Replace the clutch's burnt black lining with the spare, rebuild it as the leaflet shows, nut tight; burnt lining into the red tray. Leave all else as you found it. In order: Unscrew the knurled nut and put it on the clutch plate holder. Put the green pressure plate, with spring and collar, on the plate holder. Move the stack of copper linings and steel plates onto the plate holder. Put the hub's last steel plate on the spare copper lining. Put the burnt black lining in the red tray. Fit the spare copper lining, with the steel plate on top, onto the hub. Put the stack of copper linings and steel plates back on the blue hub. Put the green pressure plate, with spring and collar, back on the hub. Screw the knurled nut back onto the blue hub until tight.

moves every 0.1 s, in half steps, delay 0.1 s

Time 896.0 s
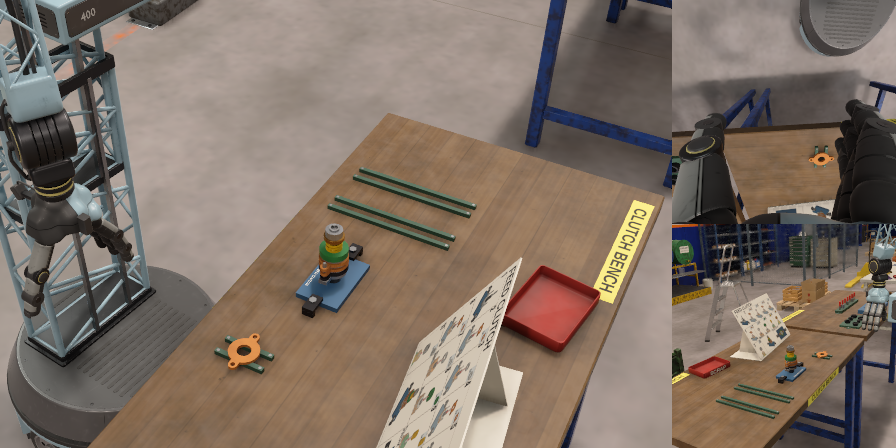C540 R396763535500600500557500582152t500408676i530590678m500590678r470590678e378586573

hold
Ri500503499r500503499
Ri500513494r500513494
Ri500520490r500520490
Ri500527483r500527483
Ri500521485r500521485
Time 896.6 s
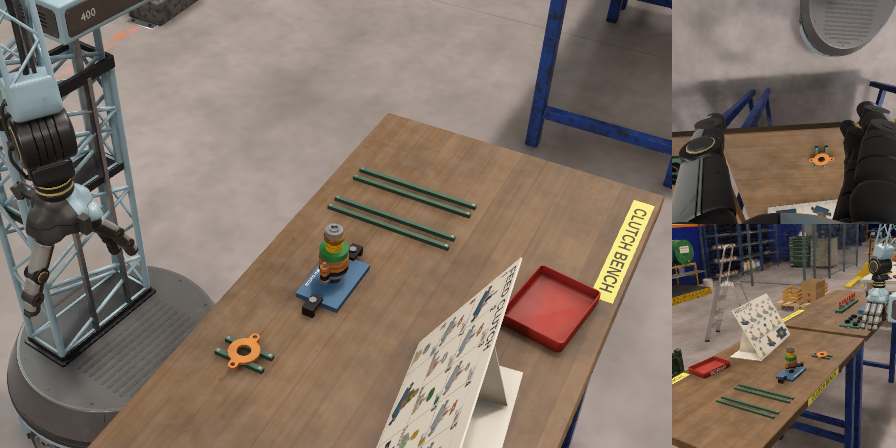C540 R396763535500600500557500582152t500408676i530606671m500590678r470606671e378586573

Ri500513489r500513489
Ri500507494r500507494
hold
hold
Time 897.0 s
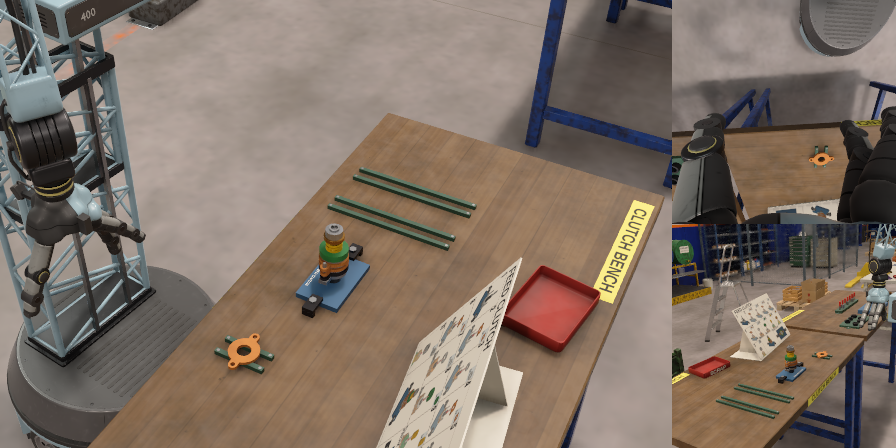C540 R396763535500600500557500582152t500407676i530624657m500590678r470624657e378586573

R503500502500508500500t500504500m500497500
R509498508500520500500t500507500m500493500
R519496516500534500500t500510500m500490500
R528496523500550500500t500510499m500490499
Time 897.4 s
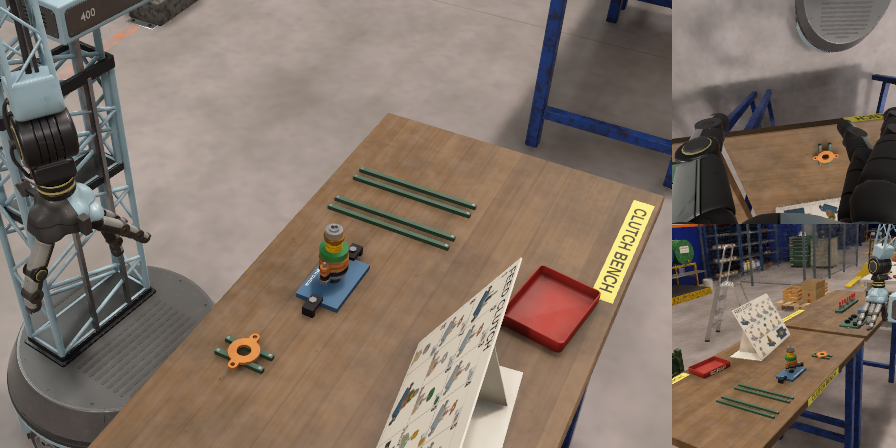C540 R396763535500600500563500578151t500411676i530625657m500586679r470625657e379586573

R534496529500564500500t500509499m500490499
R540496531500574500500t500508500m500490500
R541492533500580500500t500507500m500490500
R542490534500582500500t500507500m500490500
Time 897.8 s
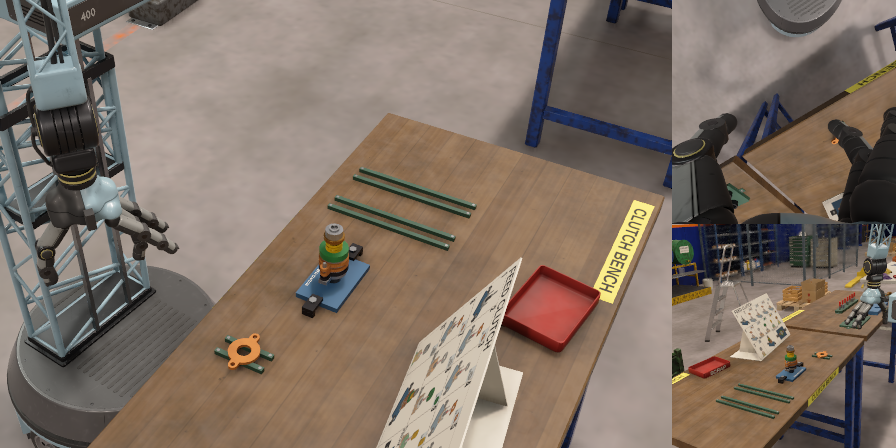C540 R404762542501600500594499534124t500424676i530625657m500571678r470625657e390583576

R542488534500582500500t500507500m500489500
R541488536500582500500t500507500m500489500
R541484533500580500500t500508499m500489500
R542482534500580500500t500508500m500489500
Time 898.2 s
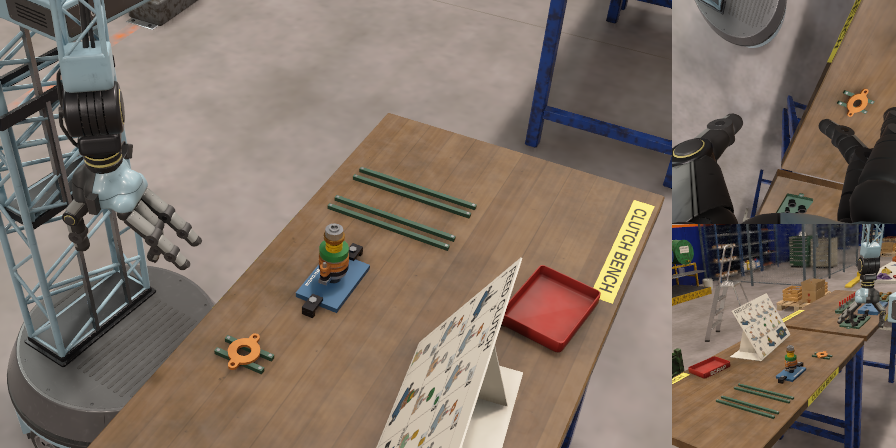C540 R413759549501600499596499472103t500432676i530625657m500558678r470625657e404580583

R542480534500580500500t500509500m500489500
R542478534500578500500t500509500m500488500e569484552
R541474533500578500500t500509500m500495500
R541472533500578500500t500509500m500495500
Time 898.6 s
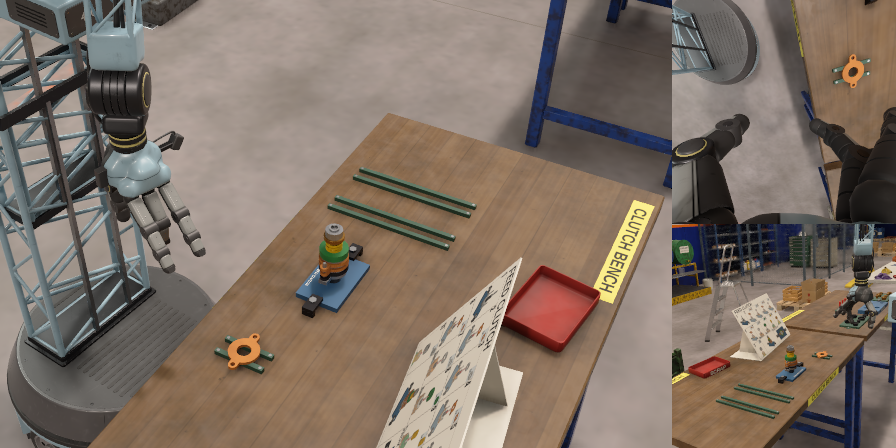C540 R422754557500600499562499422079t500441676i530625657m500544678r470625657e417576593

R539470532500576500500t500509500m500496500
R537468531500574500500t500510500
R538466530500570500500t500511500
R538466530500568500500t500506499i500498502m500489498r500498502
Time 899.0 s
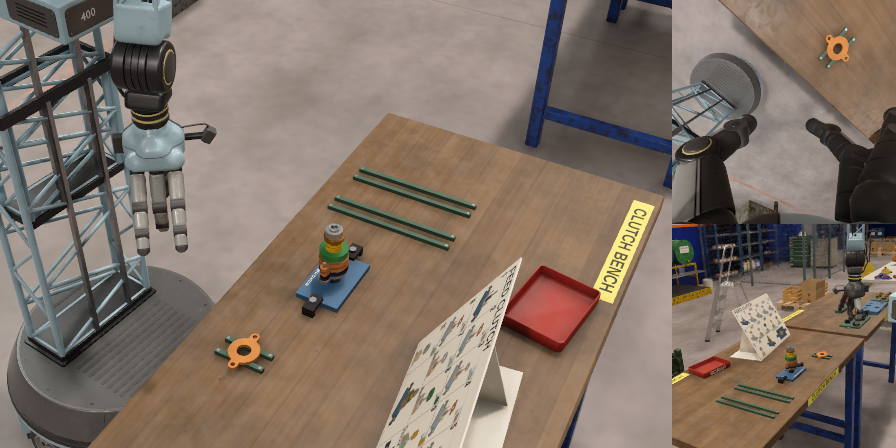C540 R431748564500600499509499400065t500452676i530625657m500540678r470625657e430572607

R536466530500568500500t500501500i500500501m500499500r500500501
R534466529500568500500t500502500
R535466528499566502500t500502500
R535466528499566502500
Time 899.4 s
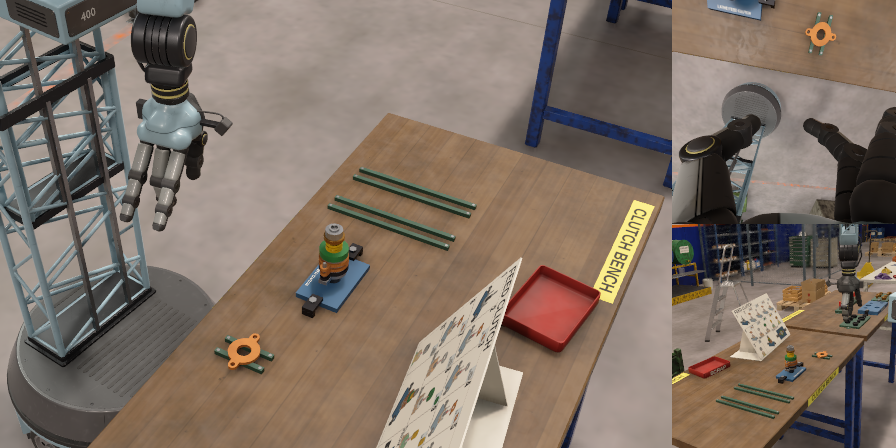C540 R438740570500600499458499409058t500456676i530624657m500538678r470624657e440569623

R537466529500566500500i500501499r500501499
R535464528500568500500m500501500
R535464528500570500500
R538464530500570500500e534506585
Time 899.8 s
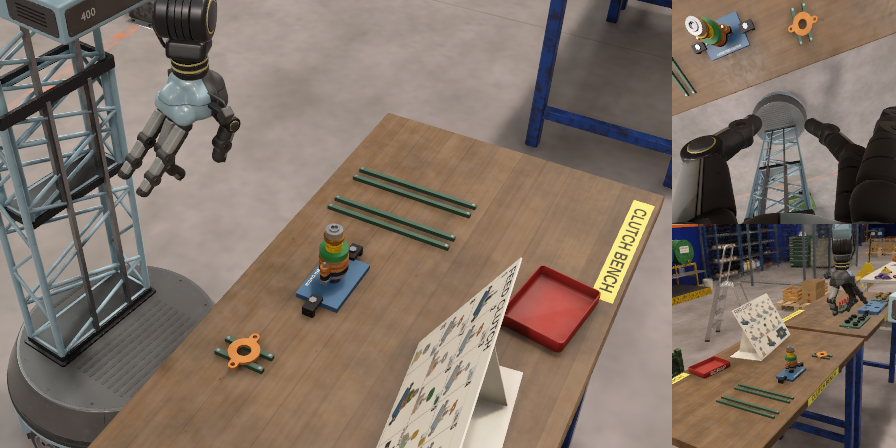C540 R446732576499600499419499442058t500458676i530623658m500539678r470623658e448568640

R538464530500570500500
R537464531499572502500
R537464531500574500500
R538464530500574500500
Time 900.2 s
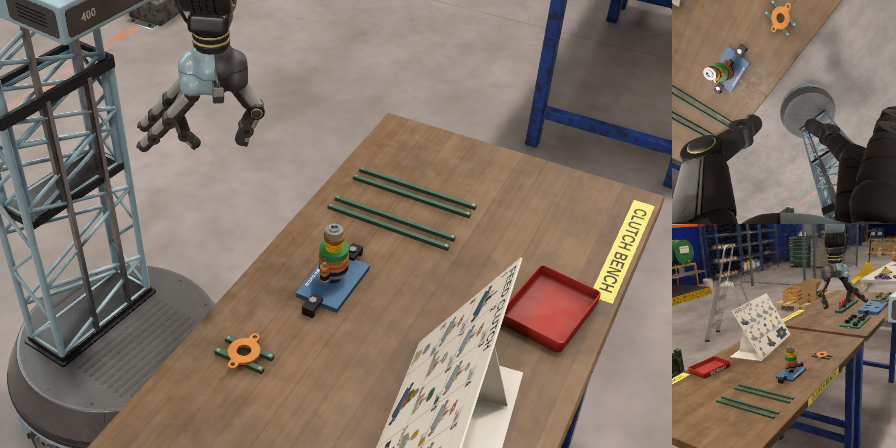C540 R454724583499600500400499493059t500458676i530623658m500539678r470623658e454569659

R537464529500572500500
R538464530500572500500
R537464531502574501500e522524578
R537464531502574501500e523528576
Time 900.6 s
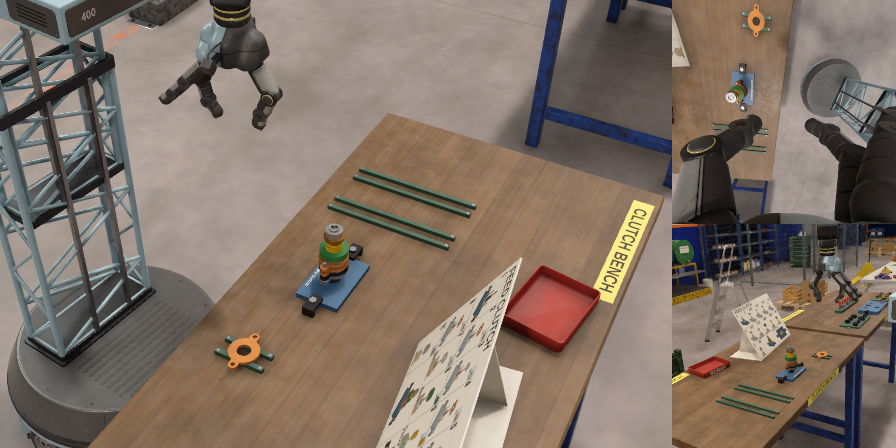C540 R462716590499600500412499547059t500458676i530623658m500539678r470623658e457572676

R538464530500574500500e517528573
R537464529500572500500e515528569
R530468527500564500500
R526474522500554500500
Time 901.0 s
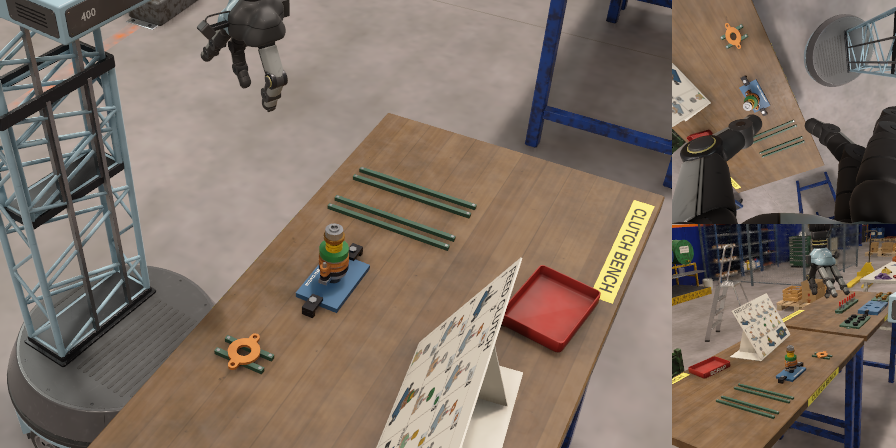C540 R470708597499600501449499586059t500458676i530623658m500539678r470623658e461577692

R521482515502540501500
R514488508503526499500
R505494503501514498500
hold
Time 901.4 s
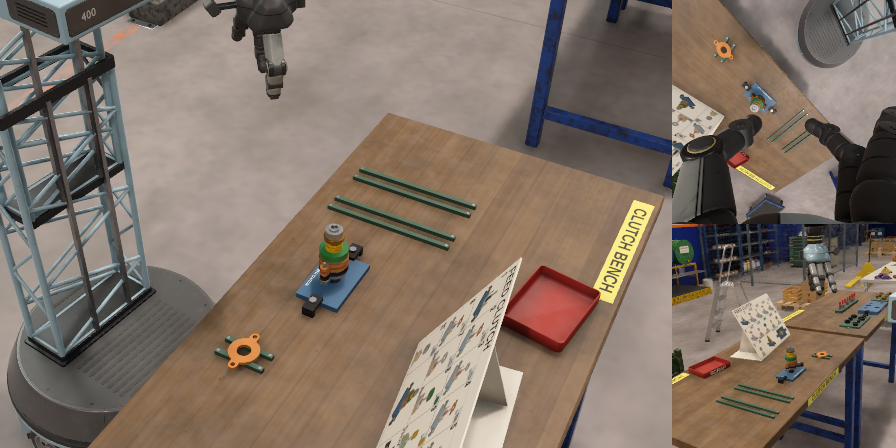C540 R475704600500600502474498597059t500458676i530623658m500539678r470623658e462581700

hold
hold
hold
hold
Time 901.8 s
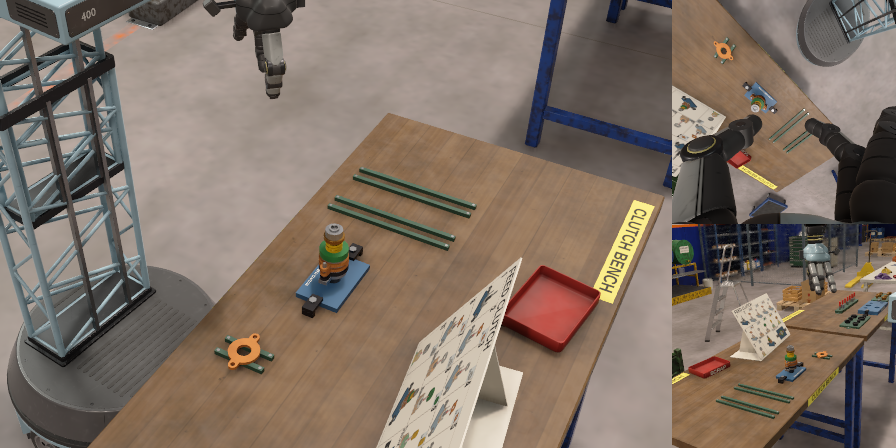C540 R474704600500600502475498597059t500458676i530623658m500539678r470623658e462581701

B503500500
R500500500 B514500500
B529500500
B543500500
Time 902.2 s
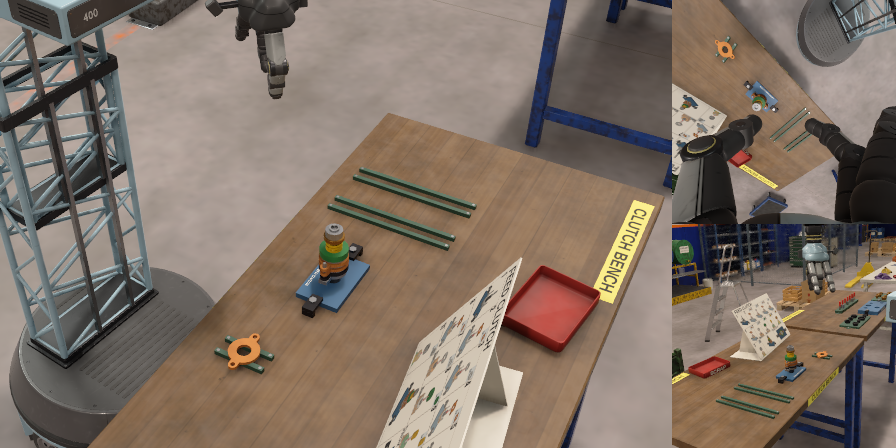C540 R477704598500600501475499597059t500458676i530623658m500539678r470623658e464581699

B551500499
B554500499
B550500500
B541500500
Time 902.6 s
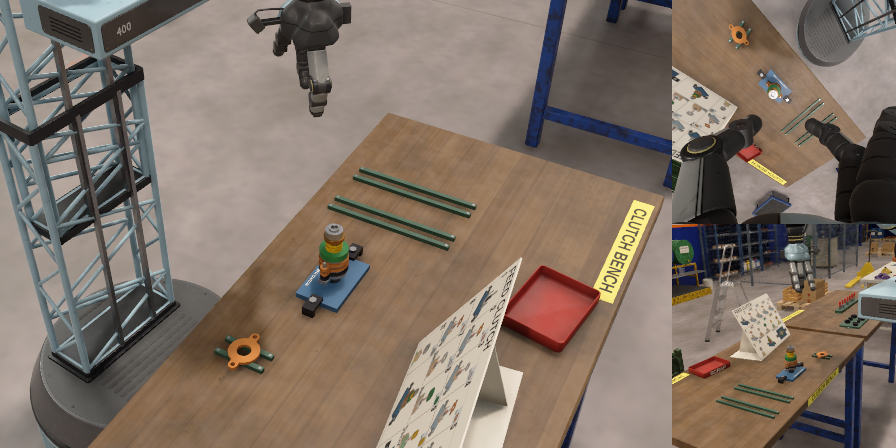C540 R495704585500600502475498597059t500458676i530623658m500539678r470623658e481581687

B527500500
R496498502500500500500
hold
hold
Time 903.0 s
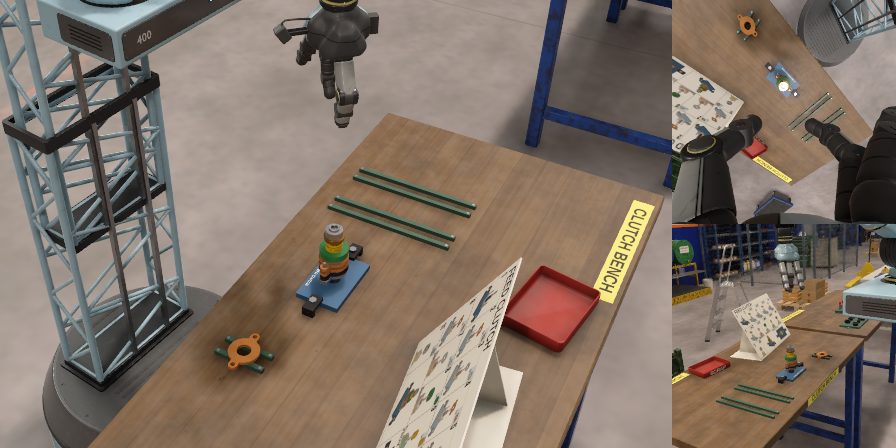C540 R503704580499600502475498597059t500458676i530623658m500539678r470623658e491581680

R500500500
hold
hold
R497498501
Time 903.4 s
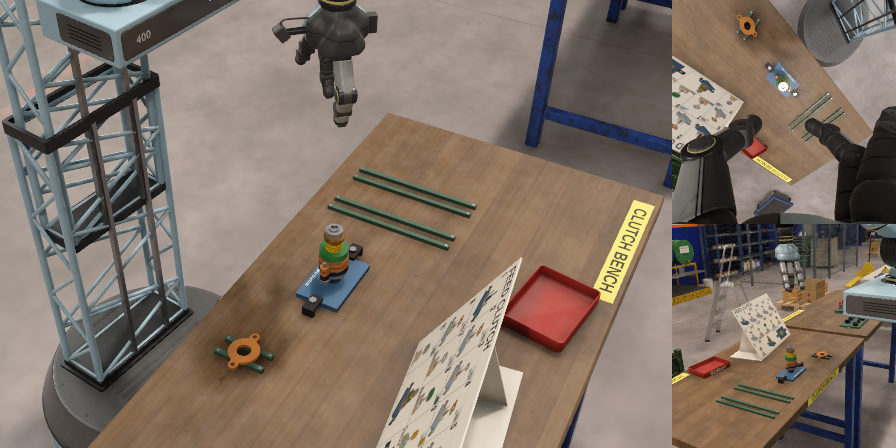C540 R503704580499600502475498597059t500458676i530623658m500539678r470623658e491581680

hold
hold
hold
hold
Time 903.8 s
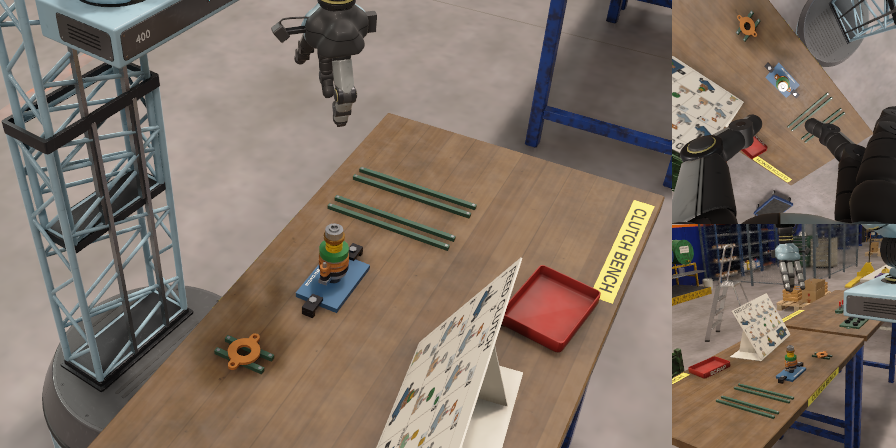C540 R503704580500600502475498597059t500458676i530623658m500539678r470623658e491581680

R500506500e500506500
R500516500e500516500
R500526500e500526500
R500534500e500536500
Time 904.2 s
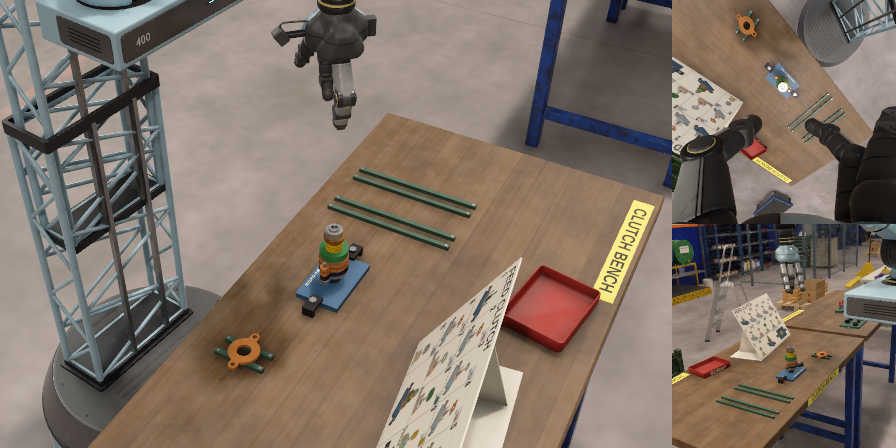C540 R503707580499600502475498597059t500458676i530623658m500539678r470623658e491583680

R498544499e501542498
R498552499e504546498
R500550500e504544498
R500544500e501542498
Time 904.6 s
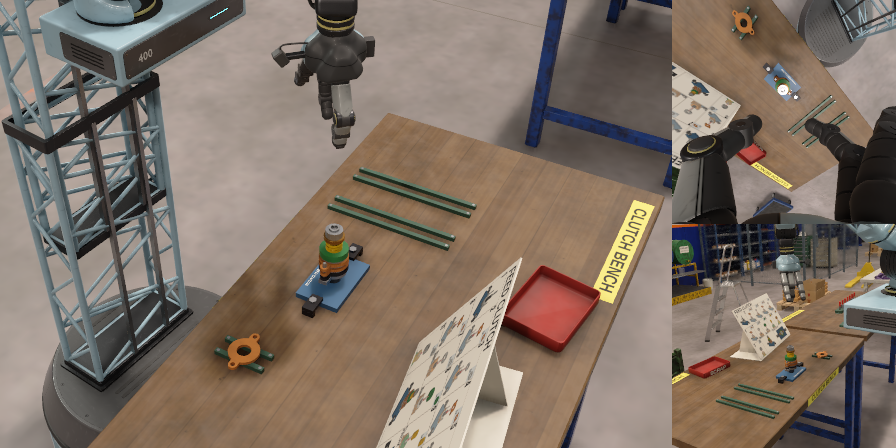C540 R503717580499600502475498597059t500458676i530623658m500539678r470623658e491592680

R500540500e500540500
R500538500e499540502
R500540500e499540502
R500542500e500542500
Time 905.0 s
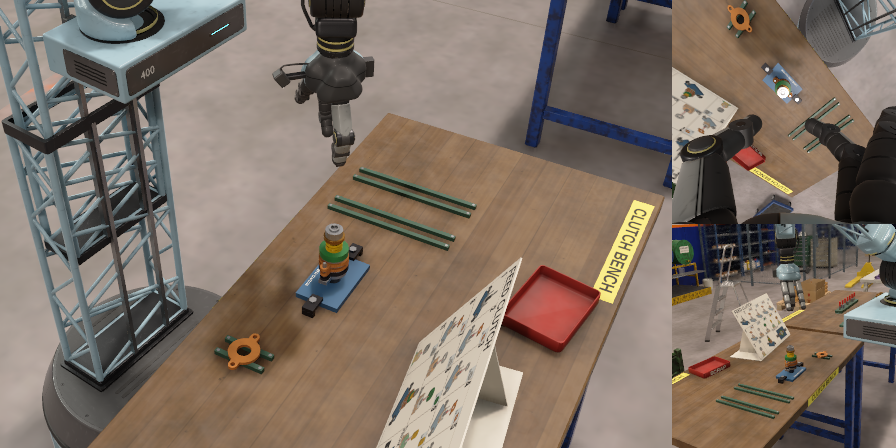C540 R503726580500600502475498597059t500458676i530623658m500539678r470623658e492601680

R500540500e499540502
R500540500e500540500
R500538500e500540500
R500538500e499540502
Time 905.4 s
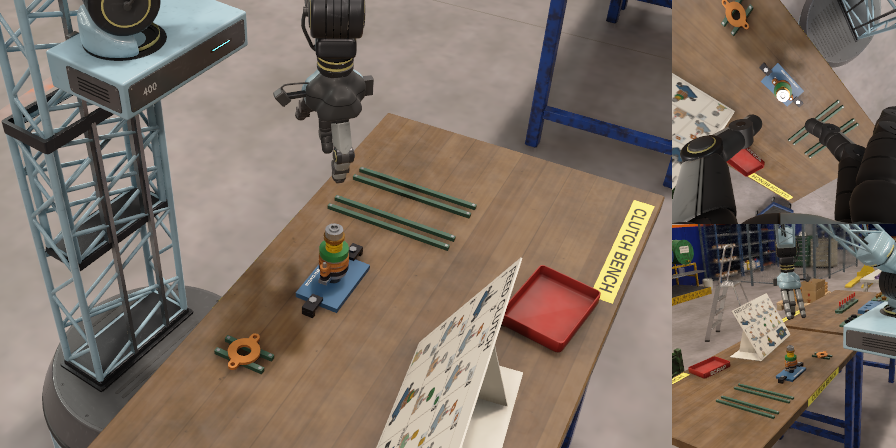C540 R503735580500600502475498597059t500458676i530623658m500539678r470623658e492610680

R500540500e497540501
R500544500e500542500
R498542499e500542500
R498542499e500542500
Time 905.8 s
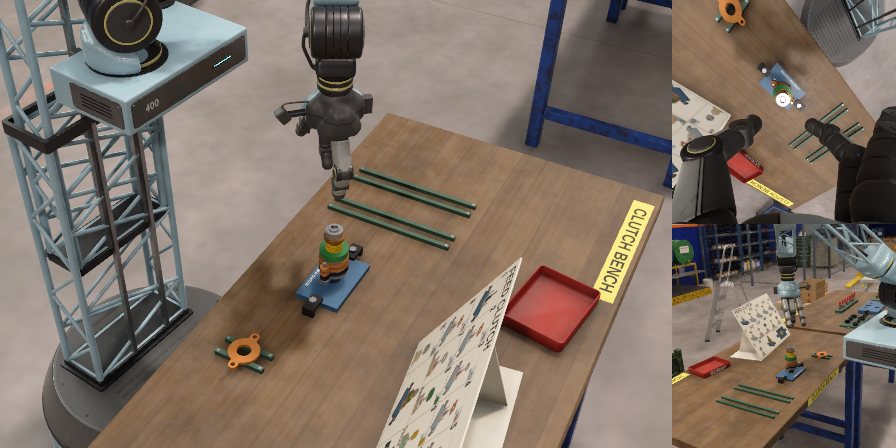C540 R503744580500600502475498597059t500458676i530623658m500539678r470623658e491619680

R500540500e499542502
R500540500e499542502
R500542500e500542500
R500540500e499540502
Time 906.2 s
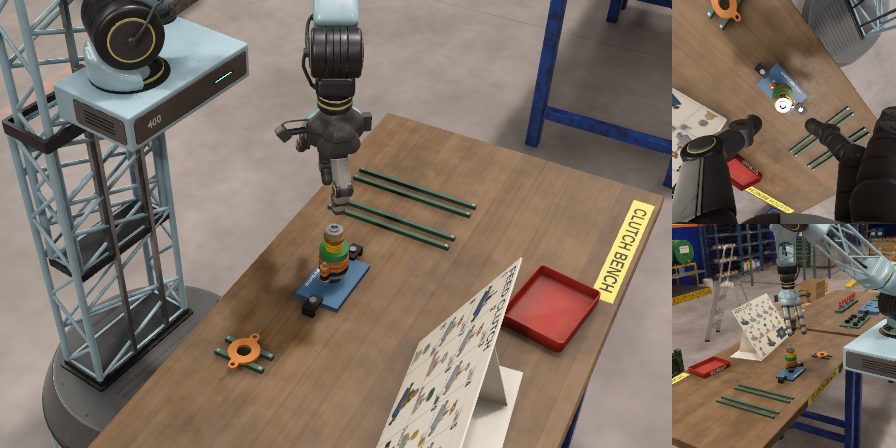C540 R503752580500600502475498597059t500458676i530623658m500539678r470623658e491628680

R500532500e496538502
R500520500e495528504
R498510499e496514502
hold
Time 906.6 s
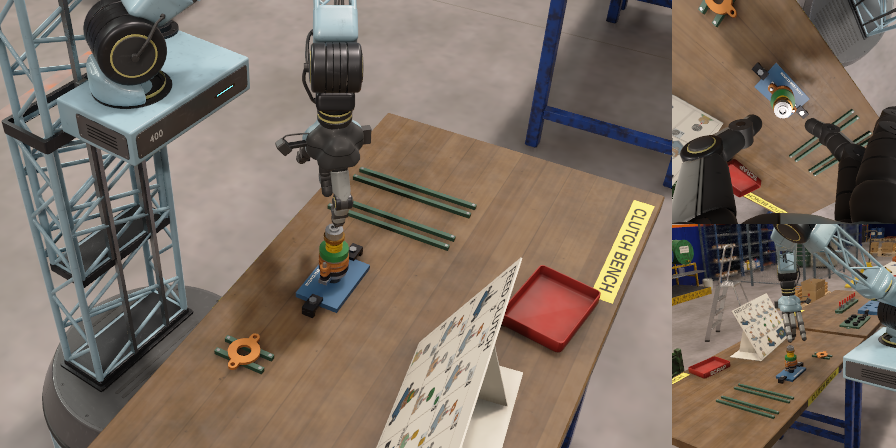C540 R503758580500600502475498597059t500458676i530623658m500539678r470623658e491636680

hold
hold
hold
R502518501t500502500m500498500
R503538502t500505500m500495500
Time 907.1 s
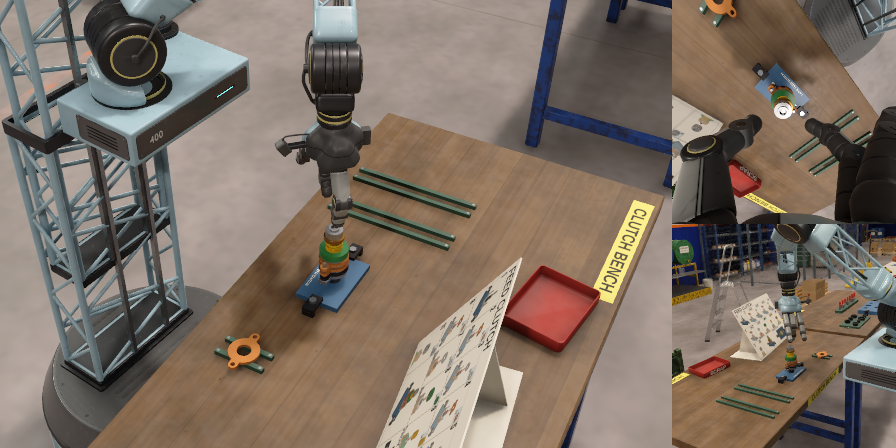C540 R503759580500600502475498597059t500458676i530623658m500539678r470623658e491636680

R504556500
R504562500t500505500m500495500
R503554499t500505500m500495500
R502538501t500505500m500495500
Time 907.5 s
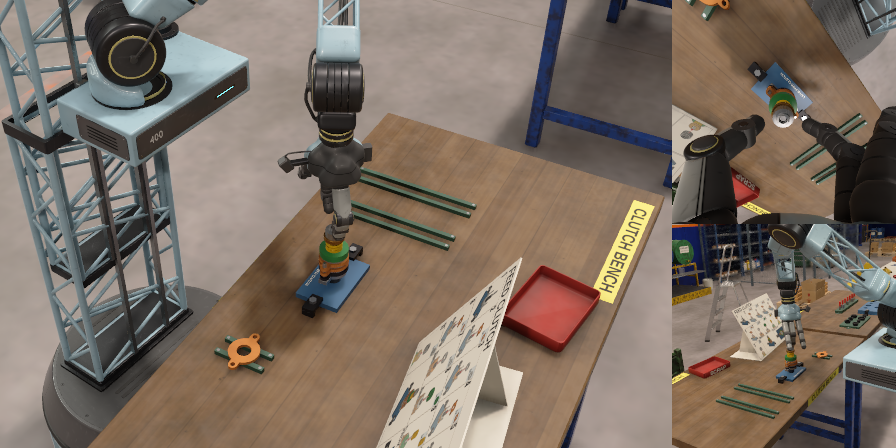C540 R504769580499600502475498597049t500462676i530623658m500535678r470623658e495640677

R500518500t500505500m500495500
Rt500505500m500495500
Rt500505500m500495500
Rt500505500m500495500
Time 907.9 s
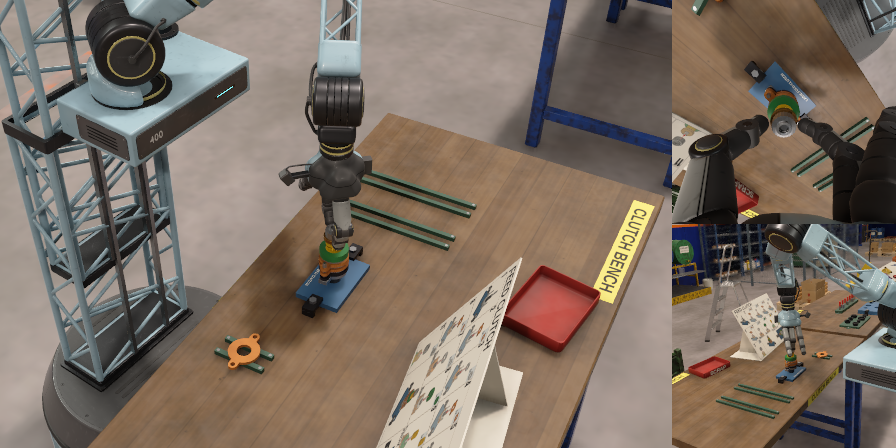C540 R504774580499600502475498597038t500468676i530623658m500529678r470623658e498643676

Rt500505500m500495500
R500500500500496500500t500505500m500500501
R500500500500478500500t500503499i500501499m500494498r500501499e498496496
R498500499500456500500t500511496i500498502m500482493r500498502
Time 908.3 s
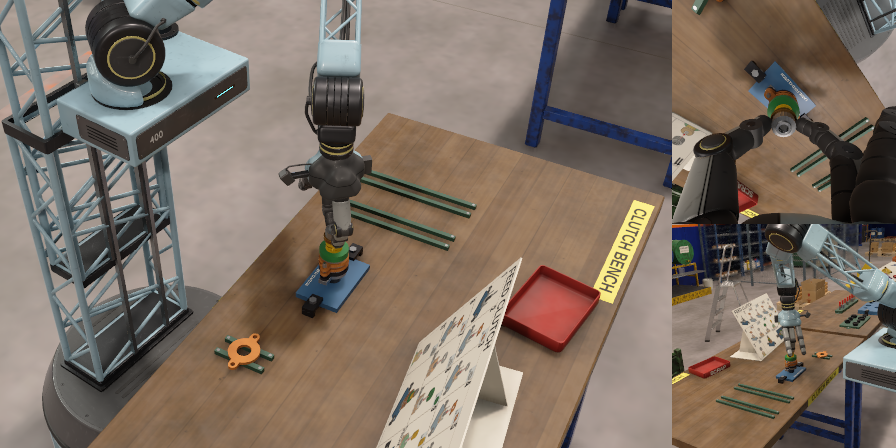C540 R504774580499600502474498597030t500472676i530623658m500525679r470623658e497642676

R498500499500434500500t500518493i500494505m500471487r500494505
R498500499500418500500t500520492i500491507m500469486r500491507
R498500499500410500500t500520493i500491507m500469487r500491507e475462471
R498498499500408500500i500494504r500494504
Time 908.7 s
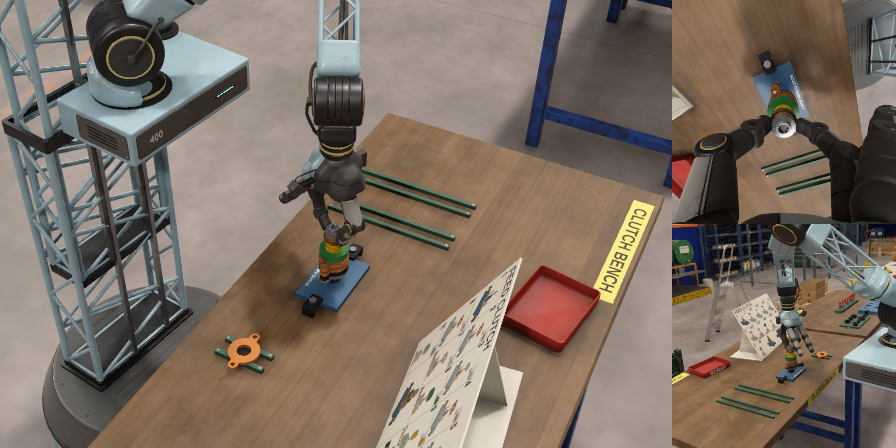C540 R504775580499600501434498575027t500473675i530616665m500523677r470616665e494636671

R498498499499406502500i500498502r500498502
R498500499499406502500t500520492
R498500499500406500500
R499500497502404501500i500499501r500499501e465466461
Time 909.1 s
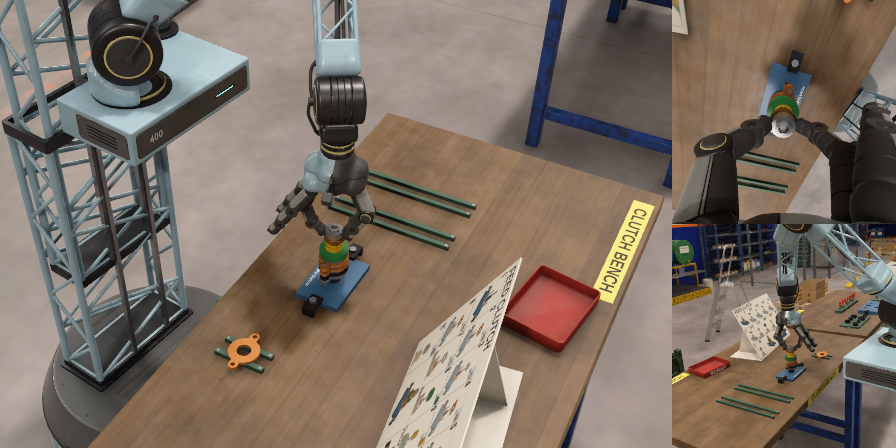C540 R504774580498600500401498514026t500473675i530608670m500523677r470608670e487628664

R498500496502402501500i500496502r500496502
R499500497500402500500
R498500496500402500500
R499500497500402500500i500496502r500496502e470474461
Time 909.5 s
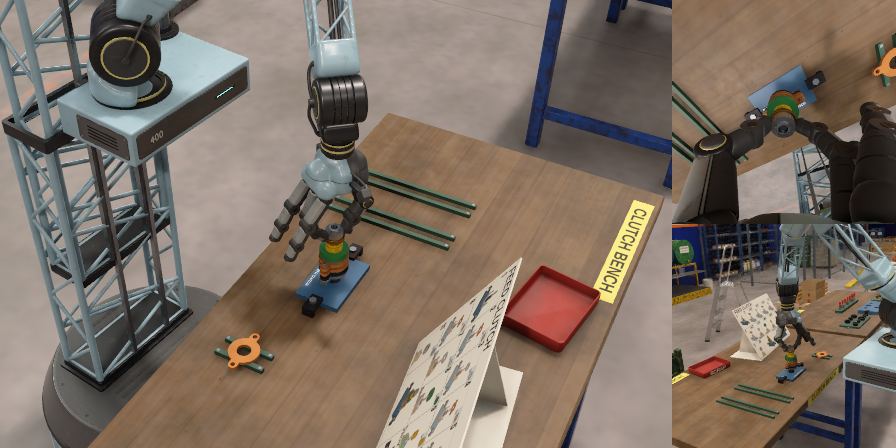C540 R504774580498600499413498452026t500473675i530606672m500523677r470606672e479621655

R499500497500404500500i500495503m500471488r500495503
R499500497499404502500
R499500497500402500500
R499500497500402500500
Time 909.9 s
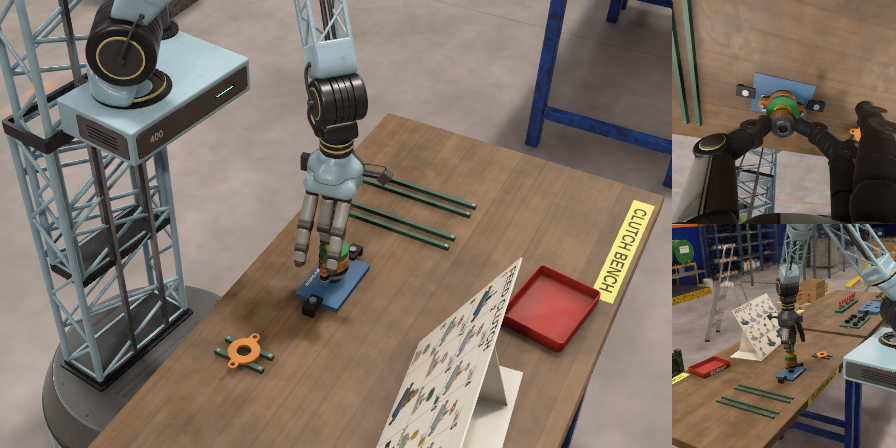C540 R504774580500600498477498403026t500472675i530600674m500522677r470600674e472615646

R499500497500402500500
R499500497502402501500
R499502497502402501500
R499502497500402500500e476492465
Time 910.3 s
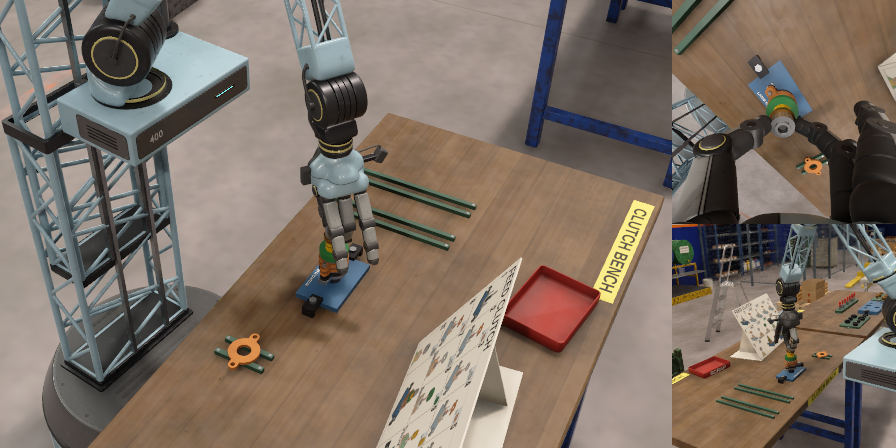C540 R504774580501600499549498413026t500473675i530599675m500522677r470599675e465612636

R499500497500402500500
R499502497500402500500
R499502497500402500500
R498502499500402500500
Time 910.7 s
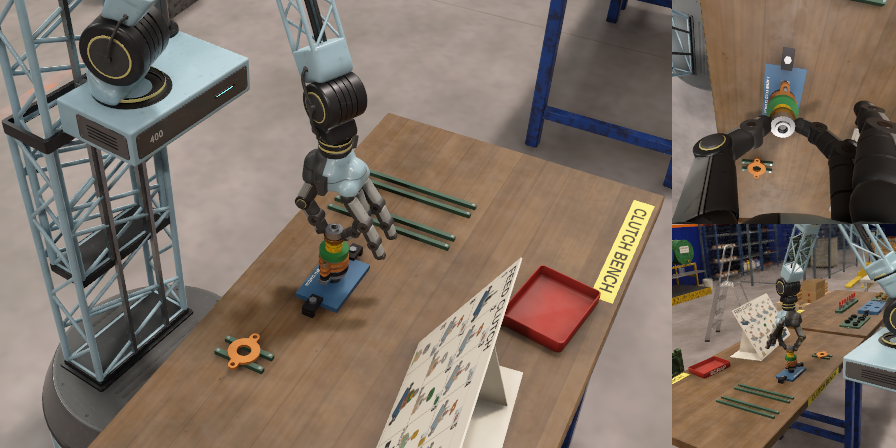C540 R504774580502600499595498470026t500473675i530599675m500522677r470599675e459610629

R501502498502404501500
R499502497502404501500
R498502499500402500500e484500472
R500502500500400500500
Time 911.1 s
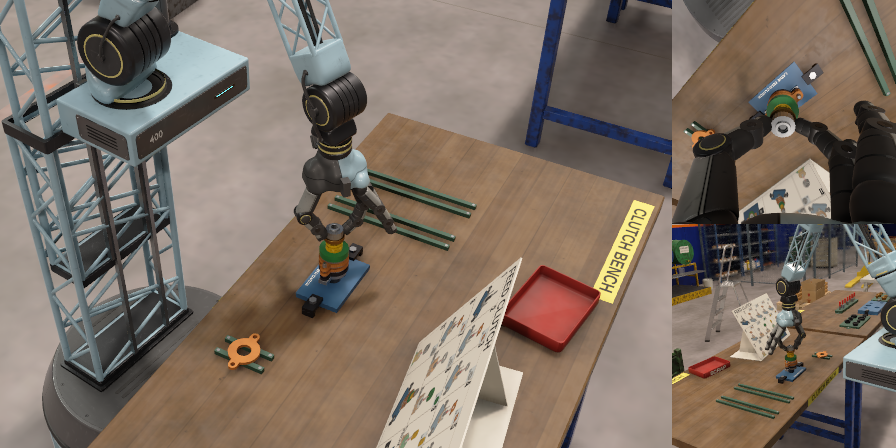C540 R504774580502600501591498542026t500473675i530599675m500522677r470599675e454609621

R500502500500400500500
R499502497502398501500
R500502500499396502500
R500502500499398502500
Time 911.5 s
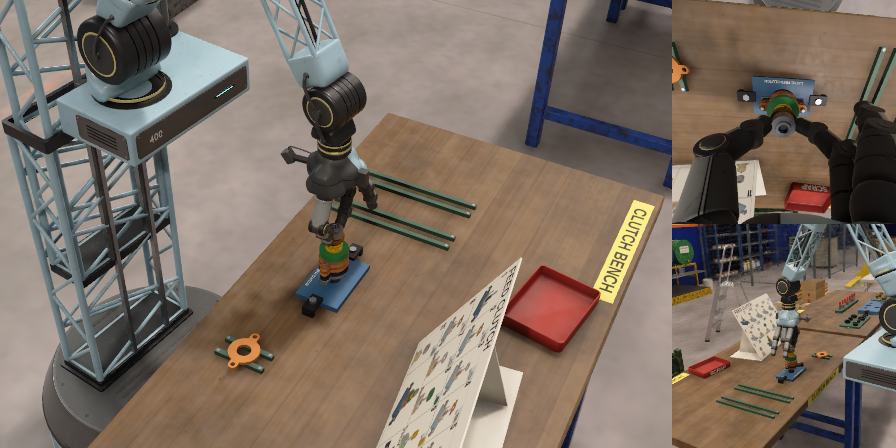C540 R504774580501600502537498593026t500473675i530599675m500523678r470599675e450609614

R498502499500398500500
R500502500502398501500
R500502500500396500500e484506472
R500502500500402500500
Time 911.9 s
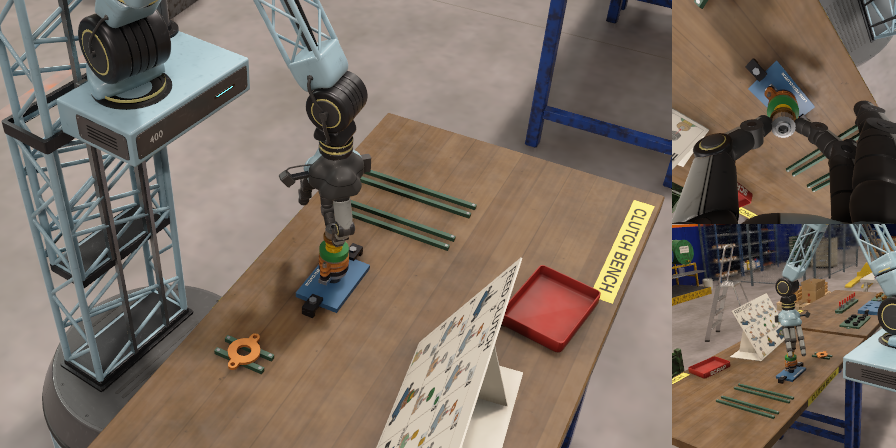C540 R504774580499600502461498592026t500473675i530599675m500523678r470599675e445610607

R500502500500418500500
R500502500500440500500
R500502500500470500500
R500502500500492500500
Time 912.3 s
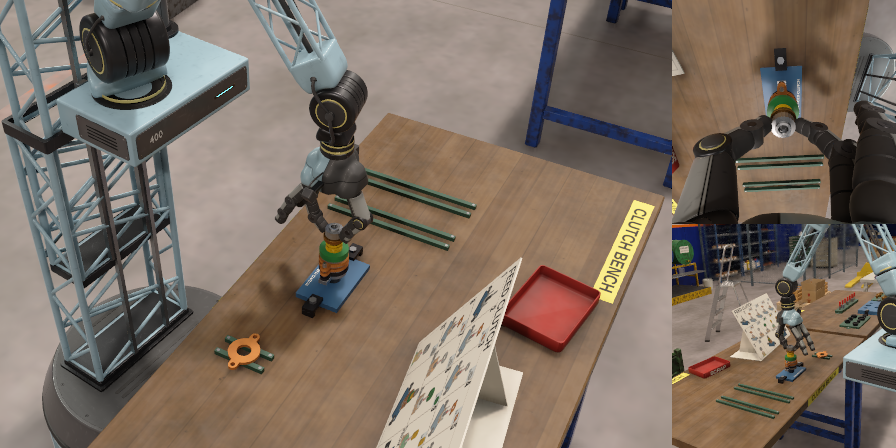C540 R504774580498600501414498552026t500473675i530599675m500523678r470599675e442610602

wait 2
Rt500512496m500481493
Rt500502499m500497499
R500502500500502500500t500499500m500501500
R500502500500506500500e496502491
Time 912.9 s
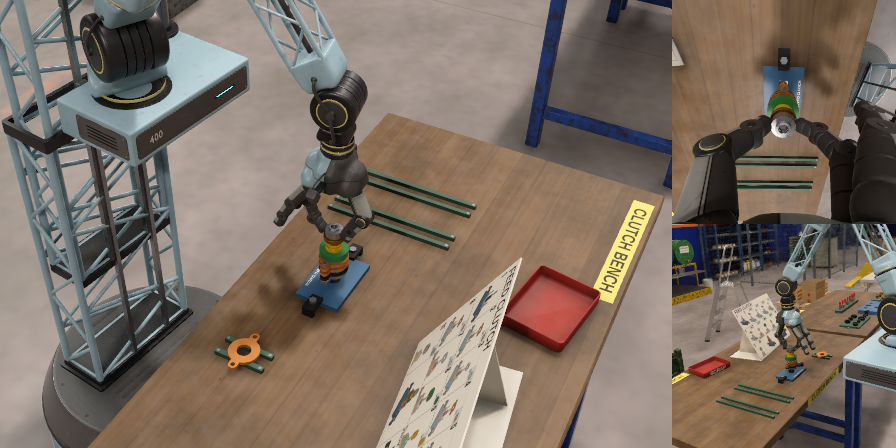C540 R504774580498600501413498548029t500472675i530599675m500524678r470599675e442611602

R499502502500522500500t500499500e495502492
R497502501500544500500t500499500m500500499
R500500500500572500500t500496500m500503500
R502500501500594500500t500493500i500511493m500508500r500511493
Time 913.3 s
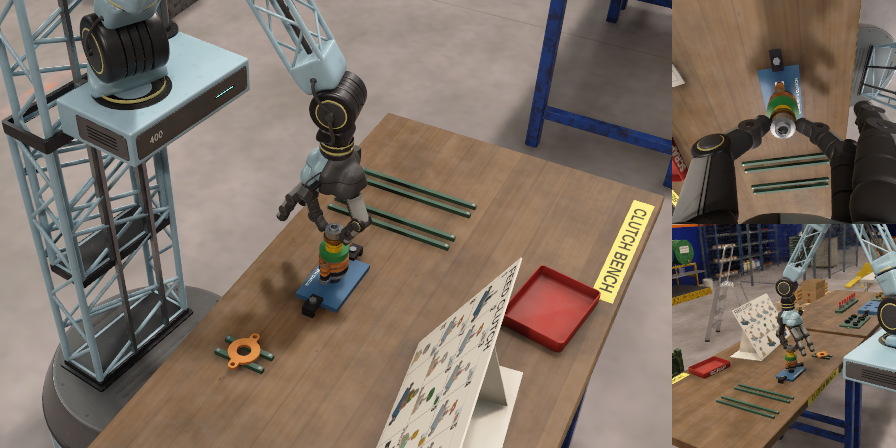C540 R504774580498600501427498568032t500470675i530599675m500525677r470599675e441611601

R502500501500602500500t500492500i500514491m500508500r500514491
R500500500500604500500t500496500i500515490m500505500r500515490
R500498500498604499500t500500501i500515489m500501500r500515489
R500498500498602499500i500511491r500511491
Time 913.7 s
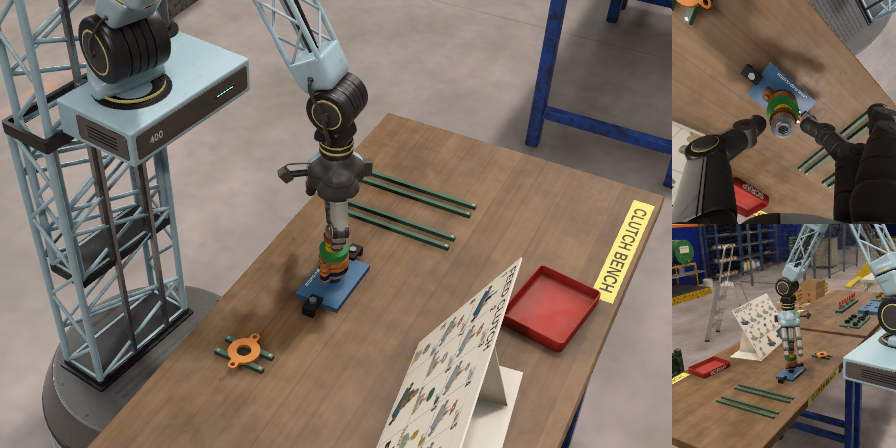C540 R504774580500600502495498600046t500463675i530614665m500533678r470614665e445610607

R500500500500602500500i500508494r500508494
R501500498500602500500t500501500e526498534
R501500498500600500500
R502500501500598500500i500501499r500501499
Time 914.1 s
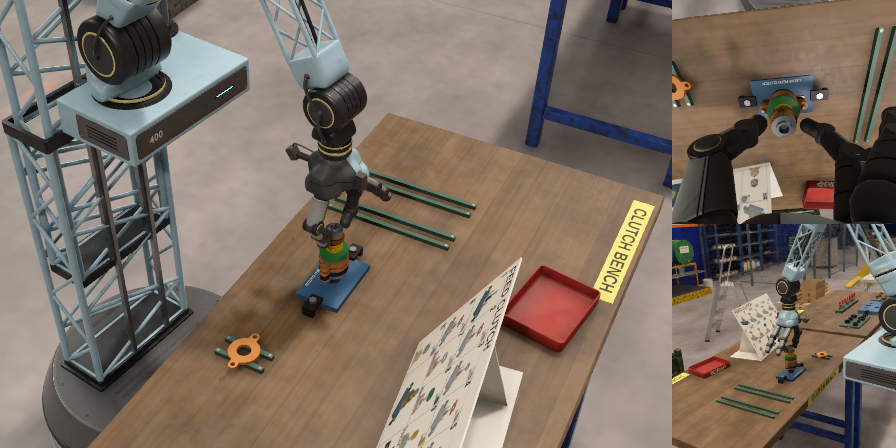C540 R504774580501600501567498575044t500465676i530624658m500532678r470624658e450609614

R500500500500598500500
R499500497500596500500
R500500500500596500500
R500500500500598500500
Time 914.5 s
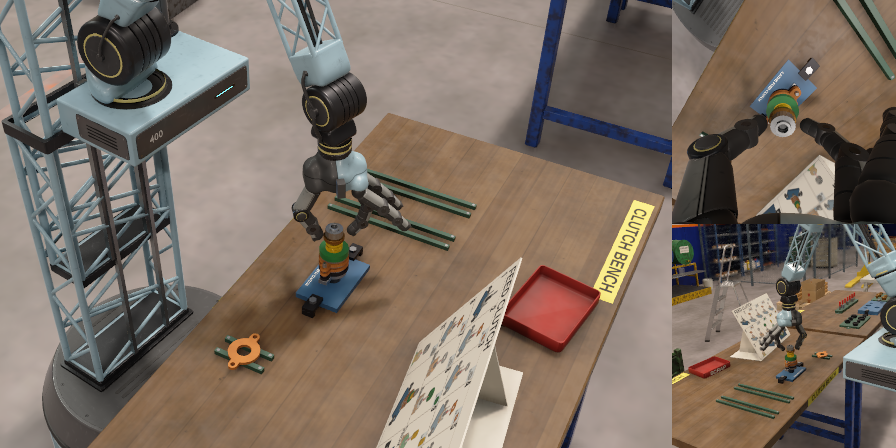C540 R504774580502600500599498510044t500465676i530624657m500532678r470624657e454609621

R498500499500598500500e527506541
R498500499500596500500
R500498500499596502500
R498498499499598502500
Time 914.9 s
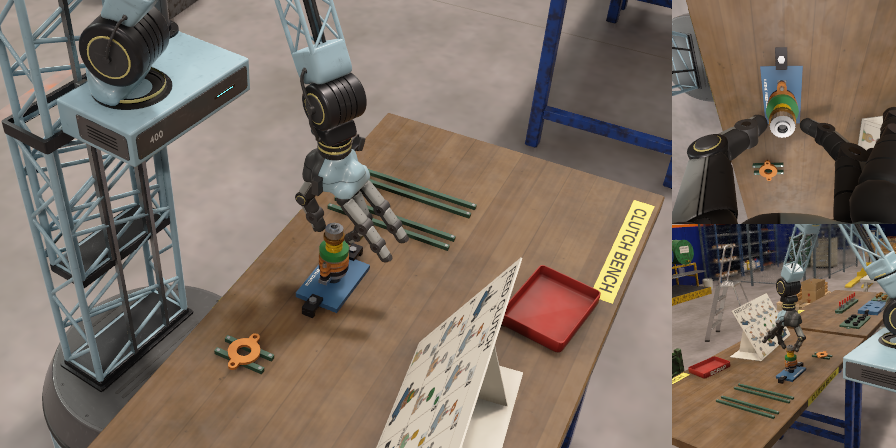C540 R504774580502600500580498440044t500465676i530624657m500532678r470624657e459610629

R500500500498598499500
R500502500498596499500
R498500499500596500500
R498500499500598500500
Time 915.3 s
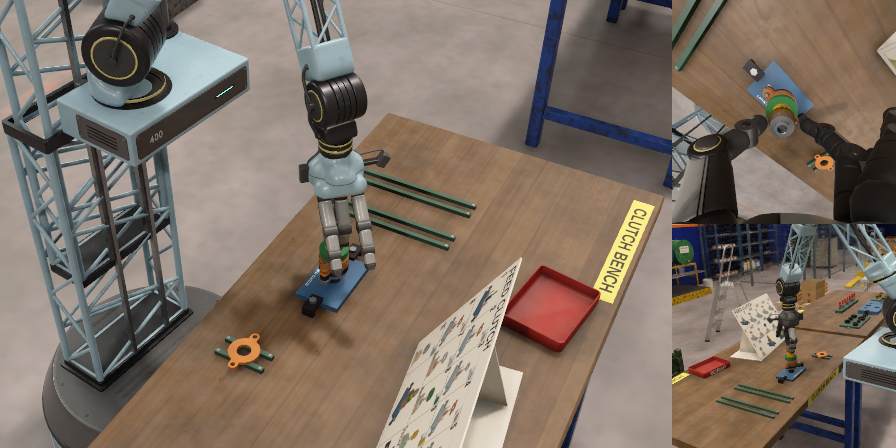C540 R504774579501600498518498402044t500465676i530624657m500532678r470624657e465612637

R500500500500598500500
R499500502500596500500e537520547
R500500500497596501500
R499500502499598502500
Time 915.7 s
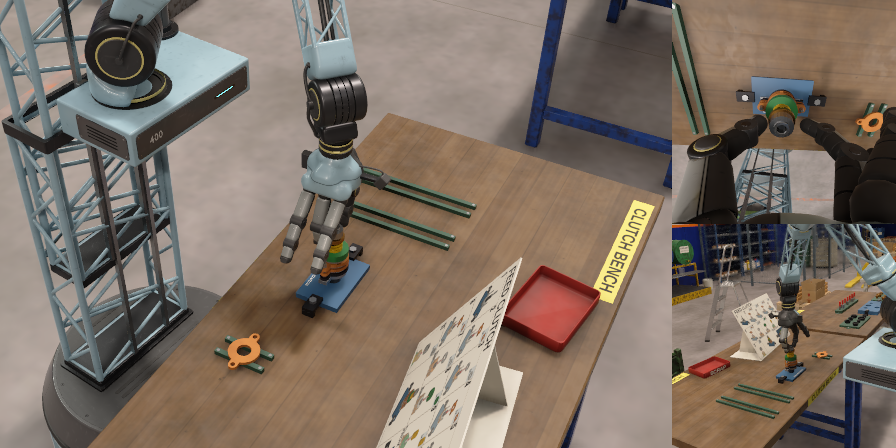C540 R504774579499600499447499415044t500465676i530624657m500532678r470624657e472615646

R500500500500598500500
R498500499498596499500
R500500500498596499500
R499500502500598500500
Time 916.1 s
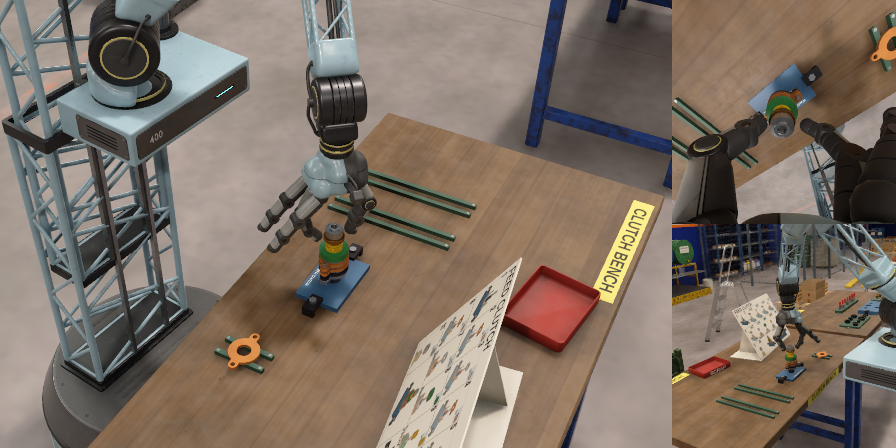C540 R504774579498600499403498474044t500465676i530624657m500532678r470624657e479621655

R500500500500598500500e539538544
R500500500500596500500
R501500503500592500500
R500500500500592500500
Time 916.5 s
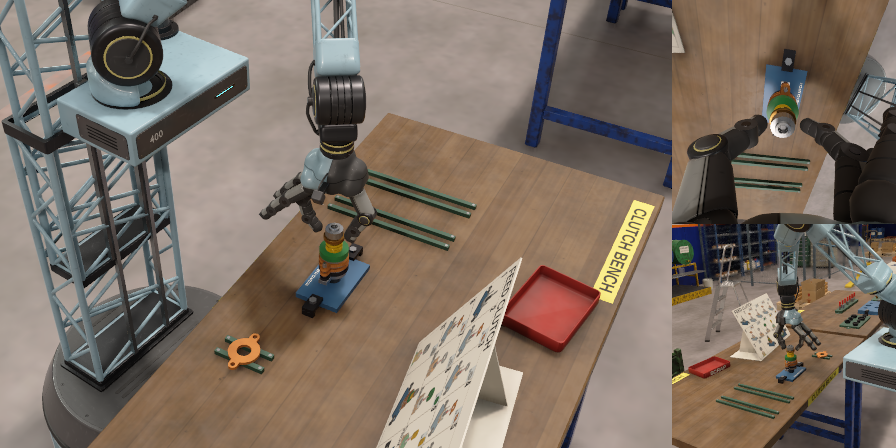C540 R504774580498600501411498546044t500465676i530624657m500532678r470624657e487628664

R500500500500592500500e533542535
R500500500500584500500e537552543
R500500500500570500500
R500502500500554500500e522534525
